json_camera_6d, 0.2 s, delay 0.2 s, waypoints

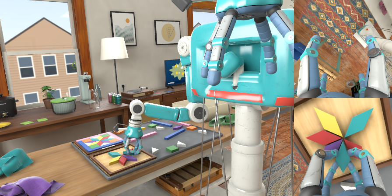R -72 254 1078, -12 98 14, 54 -5 84, 32, tips 0 -22 123, 22 0 123, 0 23 123, -23 0 123. L 142 -38 322, 7 98 17, -59 -10 80, 126, tips 0 73 123, 73 0 123, 0 -73 123, -73 0 123. Base. Camera 479, -7 -98 -18
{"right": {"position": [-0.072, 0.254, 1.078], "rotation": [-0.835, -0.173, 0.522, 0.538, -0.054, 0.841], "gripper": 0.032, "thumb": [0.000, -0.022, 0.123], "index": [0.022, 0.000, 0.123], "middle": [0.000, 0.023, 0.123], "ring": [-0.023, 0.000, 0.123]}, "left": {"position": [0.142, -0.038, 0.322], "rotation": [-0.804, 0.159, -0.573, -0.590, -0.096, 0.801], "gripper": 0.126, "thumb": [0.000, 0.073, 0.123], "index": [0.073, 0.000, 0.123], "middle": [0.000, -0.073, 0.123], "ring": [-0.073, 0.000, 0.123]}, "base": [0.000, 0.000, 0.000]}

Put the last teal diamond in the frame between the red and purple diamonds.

{"right": {"position": [-0.075, 0.255, 1.078], "rotation": [-0.835, -0.169, 0.523, 0.538, -0.054, 0.841], "gripper": 0.017, "thumb": [0.000, -0.014, 0.119], "index": [0.008, -0.001, 0.117], "middle": [0.001, 0.011, 0.118], "ring": [-0.011, -0.001, 0.118]}, "left": {"position": [0.142, -0.038, 0.322], "rotation": [-0.807, 0.160, -0.569, -0.586, -0.095, 0.805], "gripper": 0.126, "thumb": [0.000, 0.073, 0.123], "index": [0.073, 0.000, 0.123], "middle": [0.000, -0.073, 0.123], "ring": [-0.073, 0.000, 0.123]}, "base": [0.000, 0.000, 0.001]}
